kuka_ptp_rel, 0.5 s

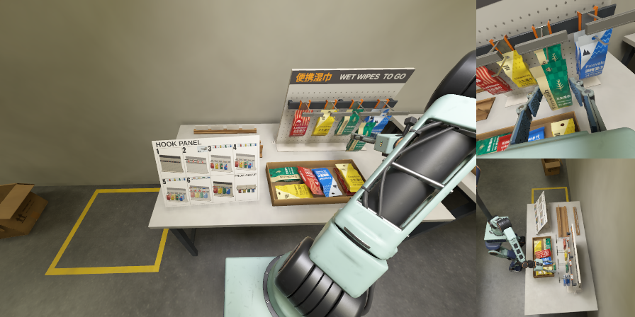R joints 47 41 -12 99 97 52 50, 557 -425 219, 86 1 -51, 1 -100 0, 66. Torso joints 322. Base. Camera -2 133 716, 66 -1 -75, -2 -100 0

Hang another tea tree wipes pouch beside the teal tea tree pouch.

PTP_REL {A1 -1.67, A2 1.55, A3 0.78, A4 -3.06, A5 0.92, A6 -2.60, A7 1.57}
GRIP(64.6)
